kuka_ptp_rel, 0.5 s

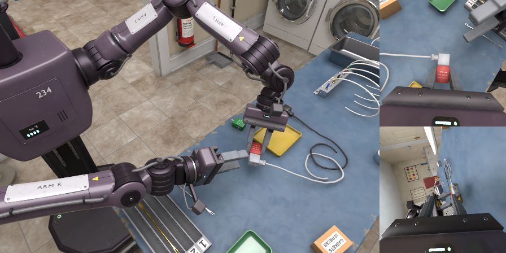R joints 100 -2 -110 75 3 -3 -156, 564 320 114, 34 91 -23, -22 -16 -96, 43. L joints -30 128 11 81 -39 55 69, 552 419 62, 21 -43 -88, -83 -56 8, 30. Torso joints 575. Camera 757 0 642, -51 43 -75, 66 75 -2

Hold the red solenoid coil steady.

R: PTP_REL {A1 0.05, A2 -0.10, A3 0.03, A4 0.03, A5 -0.08, A6 -0.11, A7 0.02}
L: PTP_REL {A1 -4.02, A2 6.64, A3 2.78, A4 -9.32, A5 -3.64, A6 14.37, A7 5.94}
L: GRIP(0.0)
